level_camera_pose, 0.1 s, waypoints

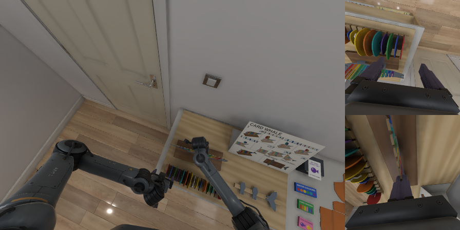R 188 896 120, 25 97 -7, 29 0 96, 4. L -51 840 -15, 12 94 32, -93 0 36, 94. Base. Camera 1040, 0 92 39, 100 0 0
R547724280525597493529500596004 L487710246512594532407500536094 B500500500

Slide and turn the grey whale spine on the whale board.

R547722280525597493528500596000 L487710246514594532407501537094
